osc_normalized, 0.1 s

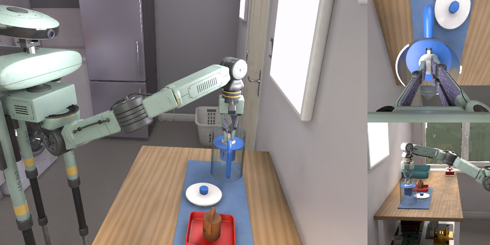R 797 188 170, 0 0 -100, -98 -21 0, 11. Base. Camera 946 -754 615, -30 87 -39, 95 32 0

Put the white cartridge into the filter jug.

[0.000, 0.000, 0.000, 0.000, 0.000, 0.000, 0.46, 0.000, 0.000, 0.000]
